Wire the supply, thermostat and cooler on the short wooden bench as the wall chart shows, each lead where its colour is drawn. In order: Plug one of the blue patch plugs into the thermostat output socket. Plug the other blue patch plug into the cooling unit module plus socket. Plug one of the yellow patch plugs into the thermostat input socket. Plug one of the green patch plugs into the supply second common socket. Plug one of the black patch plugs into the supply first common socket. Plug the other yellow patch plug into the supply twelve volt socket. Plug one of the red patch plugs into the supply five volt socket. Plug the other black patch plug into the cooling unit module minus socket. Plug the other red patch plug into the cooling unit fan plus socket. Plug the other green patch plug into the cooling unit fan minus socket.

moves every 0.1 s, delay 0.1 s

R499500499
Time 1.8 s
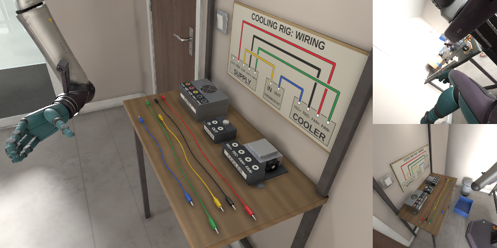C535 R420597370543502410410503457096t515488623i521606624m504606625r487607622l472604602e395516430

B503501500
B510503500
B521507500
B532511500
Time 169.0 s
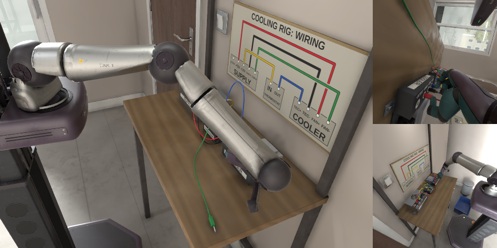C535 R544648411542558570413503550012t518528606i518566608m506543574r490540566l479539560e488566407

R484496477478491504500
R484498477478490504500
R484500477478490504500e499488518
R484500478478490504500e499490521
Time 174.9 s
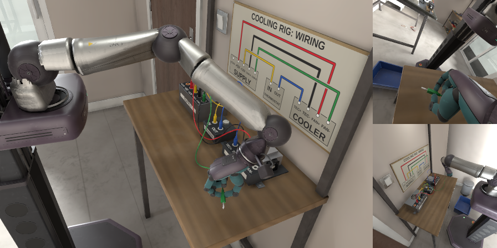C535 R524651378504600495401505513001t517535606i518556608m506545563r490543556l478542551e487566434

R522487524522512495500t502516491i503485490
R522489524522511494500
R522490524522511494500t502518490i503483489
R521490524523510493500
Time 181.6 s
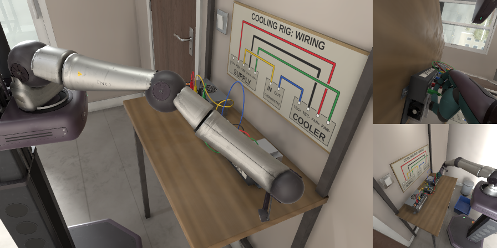C535 R553651411546550573415500553000t517535606i519557609m506545563r490543556l478542551e486582397

Rt500498500i499502500
Rt500496500i499504499
Rt500492501i499510499m500499503r500499502l500499501
Rt500491502i499509499m500499507r499498504l501497503
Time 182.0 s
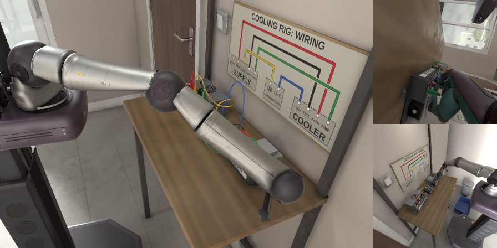C535 R554651411546550573415500553008t517530606i518562608m506544563r491543557l478542551e486581397

R498499500t500497500i499504499m500498507l500499504
Rt500501499m500500506r500499506l500499503
Ri500499500m500500505l500499505
Rr500500504
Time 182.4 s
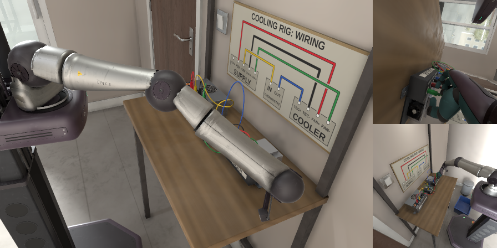C535 R553651411546550573415500553013t517527607i517567608m506543571r490541562l478540555e486581397

R498499499l501500504
R497497497r500500502
R492492490
R485485481
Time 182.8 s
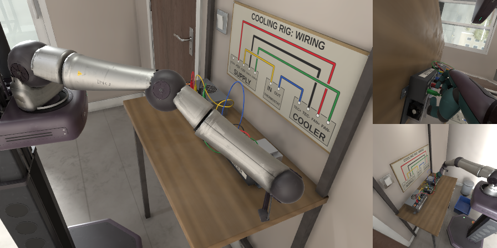C535 R553651410546550573415500553012t517528606i517567608m506543574r490541566l479539560e486581397

R477477474500501500500
R471471470498504502500e498451497
R466467470496509504500e493435494
R463465473494513506500e488427494
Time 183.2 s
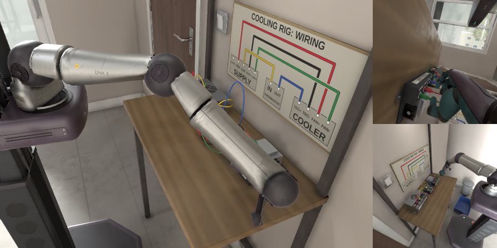C535 R545642400549552570418500557012t517528606i517567608m506543574r490541566l479539560e485565396

R460464476493515507500t499489501i499512500
R460463478493516508500t498483509i498518509
R460464479492517508500t497485508
R460463479492518508500
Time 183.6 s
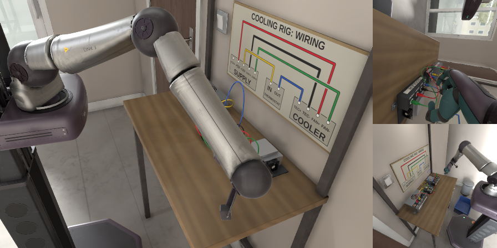C535 R533632393555560558428498570032t516515612i515581614m506543574r490541566l479539560e482547397

R462465480492518508500t498497502
R464466481493518509500t499499501
R469472484494515508500t501499501
R476477487495512506500
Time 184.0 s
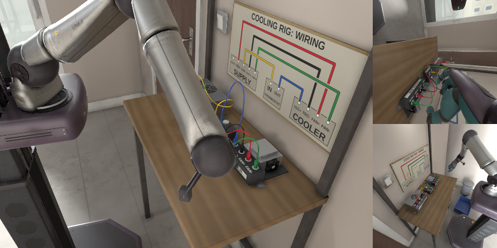C535 R521621385559570540445499584039t514510616i515585617m506543574r490541566l479539560e474529401

R483485492496507504500t501500500
R490491495498504502500
R495495498
hold
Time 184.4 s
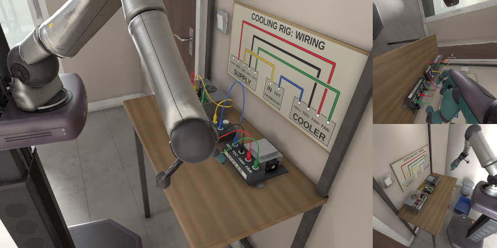C535 R516616382559574531453500588039t515510616i515585617m506543574r490541566l479539560e470521404

hold
hold
hold
hold
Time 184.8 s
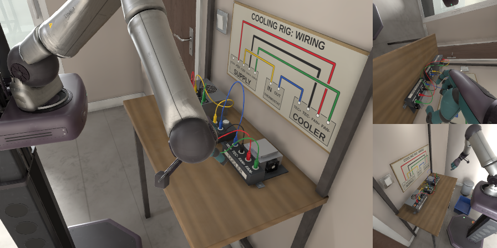C535 R516616382559574531453500588039t515510616i515585617m506543574r490541566l479539560e469521404

hold
hold
hold
hold
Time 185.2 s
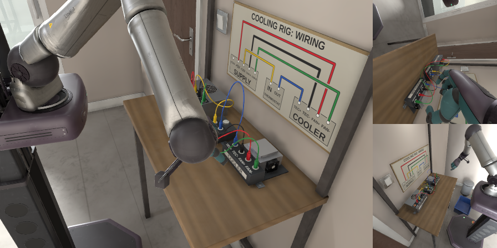C535 R516616382559574532453500588039t515510616i515585617m506543574r490541566l479539560e470521404

done
